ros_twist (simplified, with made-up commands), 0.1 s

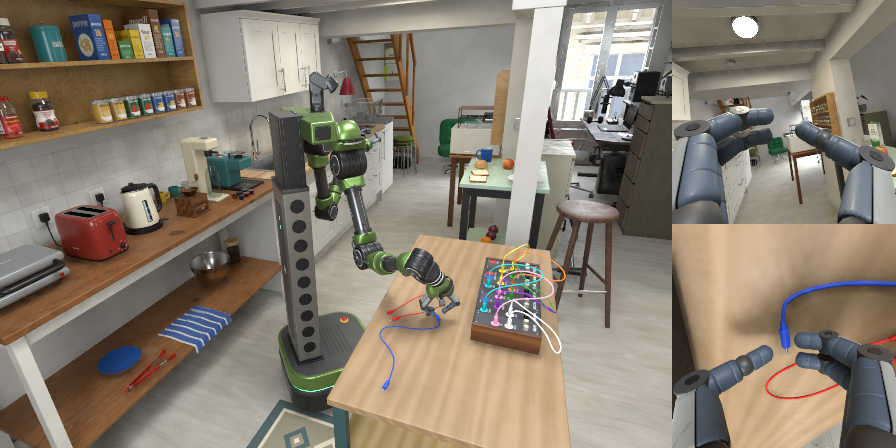R 228 -690 27, 9 12 -99, -93 35 -4, 21, tips 0 -19 130, 12 18 131, -12 19 131. L 497 473 450, 69 52 51, 69 -69 -22, 21, tips 0 20 130, 12 -18 131, -12 -18 131. Base. Camera -446 -1693 877, 28 88 -39, 95 -32 -5

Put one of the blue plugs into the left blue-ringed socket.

right_twist: {linear: {x: 0.001, y: -0.005, z: -0.015}, angular: {x: 0.00, y: 0.01, z: -0.04}}
right_gripper: {position: 0.021}
right_thumb: {thumb_x: 0.000, thumb_y: 0.000, thumb_z: 0.000}
right_index: {index_x: 0.000, index_y: 0.000, index_z: 0.000}
right_middle: {middle_x: 0.000, middle_y: 0.000, middle_z: 0.000}
left_twist: {linear: {x: 0.000, y: 0.000, z: 0.000}, angular: {x: 0.00, y: 0.00, z: 0.00}}
left_gripper: {position: 0.021}
left_thumb: {thumb_x: 0.000, thumb_y: 0.000, thumb_z: 0.000}
left_index: {index_x: 0.000, index_y: 0.000, index_z: 0.000}
left_middle: {middle_x: 0.000, middle_y: 0.000, middle_z: 0.000}
cmd_vel: {linear: {x: 0.000, y: 0.000}, angular: {z: 0.00}}
